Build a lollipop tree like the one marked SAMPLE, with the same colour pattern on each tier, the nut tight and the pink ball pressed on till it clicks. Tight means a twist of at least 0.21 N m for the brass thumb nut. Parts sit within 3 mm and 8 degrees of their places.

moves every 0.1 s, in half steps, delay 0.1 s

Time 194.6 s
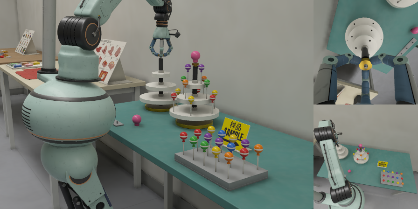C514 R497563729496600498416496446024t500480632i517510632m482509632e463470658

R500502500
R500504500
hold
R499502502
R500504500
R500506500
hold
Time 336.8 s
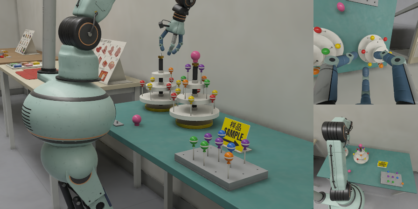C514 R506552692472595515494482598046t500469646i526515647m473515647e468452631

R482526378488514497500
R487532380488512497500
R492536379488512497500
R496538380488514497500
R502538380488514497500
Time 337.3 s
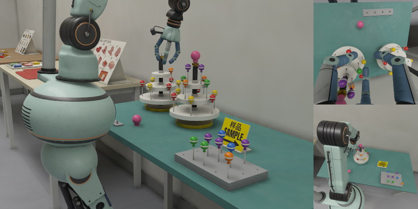C514 R502560659477597510507491599046t500469646i526515647m473515647e462443616

R512540382488514499500
R518542382488514499500
R522544381488514497500
R526542383488514497500
R528542383488514499500
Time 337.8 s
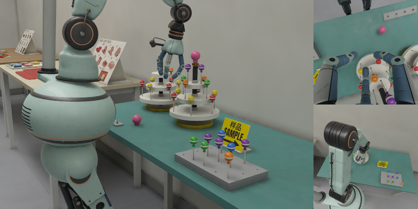C514 R505571626480598505520499598046t500469646i526515647m473515647e465443608

R532542384488514499500
R534540385488514499500
R534540383486514498500
R537538382486514498500
R534536383488514499500
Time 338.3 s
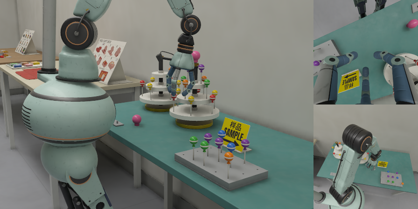C514 R514582594481598498533508594046t500469646i526515647m473515647e478449597

R532536382488514499500
R533534380488512499500
R529530379490510499500
R525526380492510500500
R519520391
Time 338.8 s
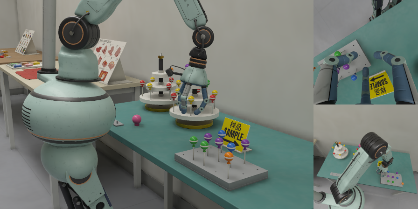C514 R523591562481598492545516588046t500469646i526515647m473515647e489458582

R514516404494504498500
R508512423
R504508443
R503504468
hold
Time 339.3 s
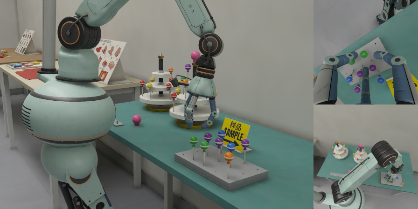C514 R526594538481598490548519586046t500469646i526515647m473515647e492465569

hold
hold
R498526499498502501500t500505500i495497500m505497500
R496548499
R500550500t500505500m505497500
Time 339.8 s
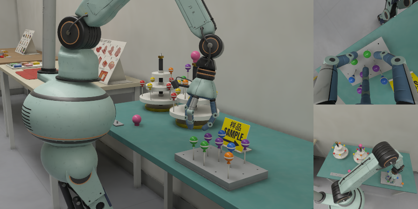C514 R526597537480597489548520585043t500471646i526515647m474515647e493467568

R500538500t500505500i495497500m505497500
R500524500t500505500i495497500m505497500
R500512500t500505500i495497500m505497500
Rt500505500i495497500m505497500
Rt500505500i495497500m505497500
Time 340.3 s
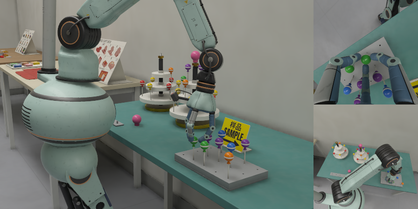C514 R526606537480597488549520585026t500479646i518510647m482510647e497473566

Rt500501500i498499499m502499499
Rt500503498i495497497m506497497
R500502500t500507496i491495494m510494494
Rt500509496i489494494m512493494
Rm511494494
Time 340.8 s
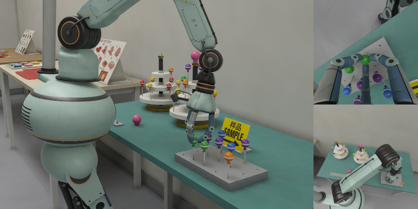C514 R526606537480597488549520585020t500481646i515509646m484509647e497473566

hold
Rt500506498i492496497m508495496
R500504500t500502499i497499499m503498499
R500506500t500499500i501501500m499500500
R500506500t500497500i503502500m497502500
Rt500495500i504503500m496503500
Rt500495500i505503500m494503500
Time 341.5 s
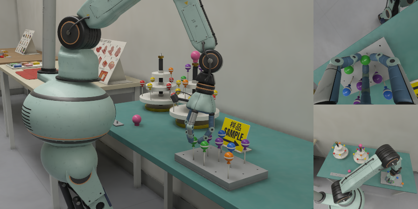C514 R526607537480597488549520585025t500479646i518510646m483510647e498473566

Rm496502500
Rt500499500
Rt500505500i497498500m504498500
Rt500505500
Rt500505500m504498500
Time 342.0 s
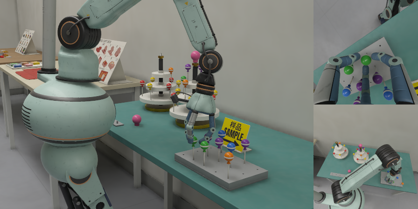C514 R526607537480597488549520585030t500478646i520512646m480511647e498473566

Rt500505500i496498500m505497500
Rt500500501
Rt500499500i501500500m505497500
Rt500504498i496498498m504498498
Rt500509496i492496496m507497496
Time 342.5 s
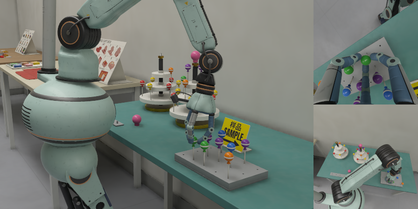C514 R526607537480597488549520585024t500479647i519510647m485508647e498473566

Ri491495496m506497496
Rm506496496
Rt500506498
hold
hold
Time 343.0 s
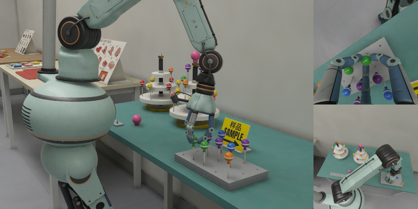C514 R526607537480597488549520585022t500482646i518510646m485509646e498473566

R500486500
R500468500
R499452504
R497442510500498500500
R492438529500494500500
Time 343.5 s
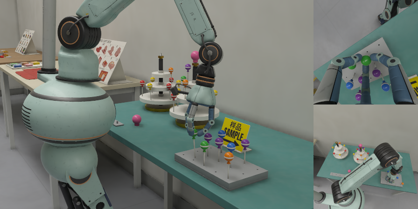C514 R526599537480597488549520585022t500482647i518510646m485509646e495469568

R482440553500492500500
R478446575500488500500
R474454588501484502500t500508497i491493496m507495497
R471464592501480502500t500509496i490492495m509495496
R473472586502478501500m509494496
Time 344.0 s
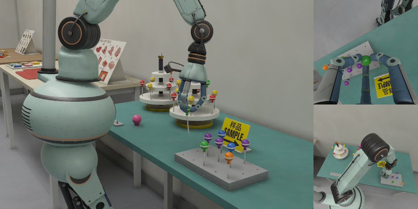C514 R520584556482597486538520590021t500482647i517510646m485508646e484455580

R476480574502480501500
R482484561501482502500
R490492535
R497498510t500508497i491494496m507496497
Rt500507497i492495496m506496497
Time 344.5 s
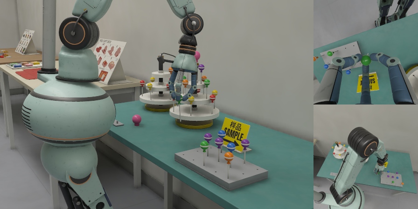C514 R515580571484597483525520595021t500482647i518510646m485508646e477448591

Rm505496497
R498498506500498500500i493495496
R490492533501490498500
R481486565501482498500
R471482592498474499500
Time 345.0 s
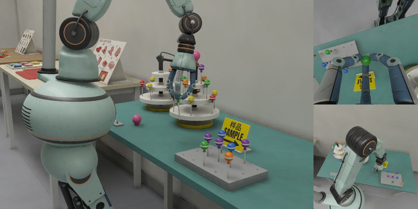C514 R514579576485597483520520596021t500482647i518510646m485508646e475447592

R468480607498470499500
R466478617500468500500t500508496i492493496m507496496
R462478622499466502500t500509496i490493496m508495496
R461478624499464502500i490492495m509495496
R463480625502464501500
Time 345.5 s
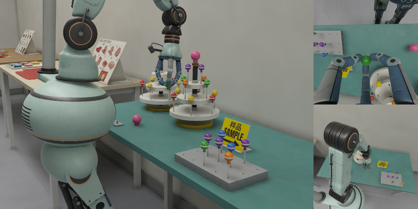C514 R504573606492597477490523597021t500482646i518510646m485508646e463442606

R465482625502464501500
R465484625499464502500
R465484627499462502500
R465484627501462502500
R463484627501464502500
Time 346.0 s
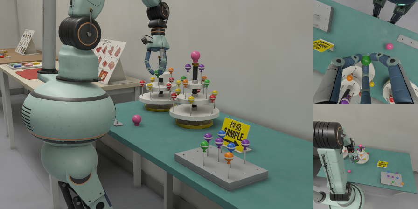C514 R494568640501597474457524587021t500482646i518509646m486509646e455441617

R465484627499464502500
R466486630499462502500
R467488628499462502500t501509496i489493495m507494497
R469490628499462502500
R471494629499462502500
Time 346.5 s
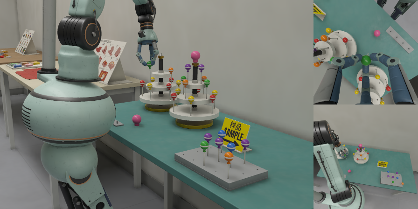C514 R484564675509596474429525566021t500482646i518510646m485508646e451445632

R474498630499460502500
R478502631499460502500
R485508631499462502500
R491514631499464502500
R504518628499468502500
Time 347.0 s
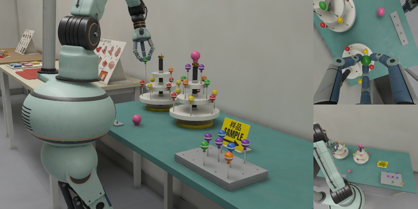C514 R478564711517596476410525535021t500482646i517510646m485508646e448457652

R518522622500472500500
R534526606500480500500
R543526588500488500500
R544522565502494499500
R539516545502496499500
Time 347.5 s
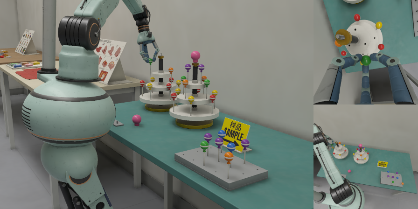C514 R484569740520596478404524516021t500482646i517510646m485508646e450483672

R525508522
hold
hold
hold
R501510496
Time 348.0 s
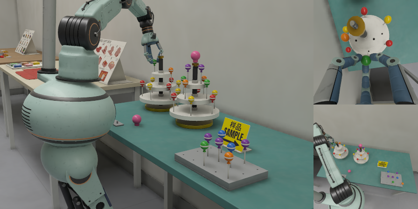C514 R488571744521596480404524515021t500482646i517510646m485508646e452492676

R502520492
R502518494
R501512498
R500506500
hold
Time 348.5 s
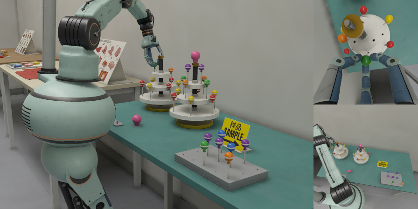C514 R488574743521596480404524516021t500482646i517510646m485508646e453492676

hold
R500500500
R499504502
R499508502
R499508502
R500506500t501510496m508496496
R500506500
